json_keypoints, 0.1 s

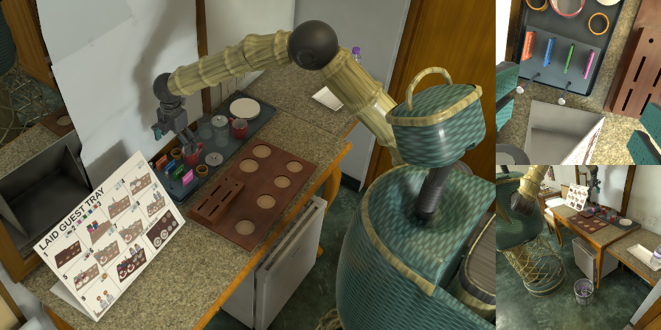R 828 39 978, 0 0 -100, -100 -9 1, 112. Base. Camera -114 799 2178, 44 -52 -74, -76 -65 0
{"arm": {"points": [829.0, 39.4, 1097.7, 894.0, 44.7, 977.3, 762.7, 33.2, 978.0]}, "base": [0.0, 0.0, 0.000]}

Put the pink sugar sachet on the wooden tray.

{"arm": {"points": [838.4, 29.9, 1077.1, 903.4, 35.2, 956.7, 771.9, 23.8, 957.6]}, "base": [-0.2, 0.0, 0.000]}
